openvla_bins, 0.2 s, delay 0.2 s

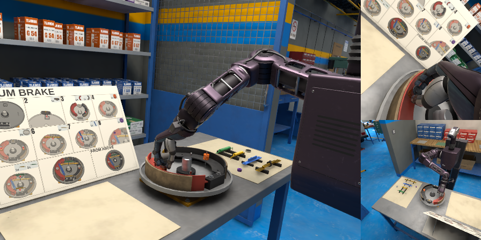R -46 120 784, -8 98 20, -73 -20 65, 18, tips 12 23 105, 20 53 106, 5 54 106, -8 36 48, -18 35 44. Base. Camera 378, 8 -97 -22

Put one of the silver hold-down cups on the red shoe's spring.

128 128 128 128 128 128 88 128 124 128 127 132 128 128 132 128 128 128 128 128 128 128 128 128 128
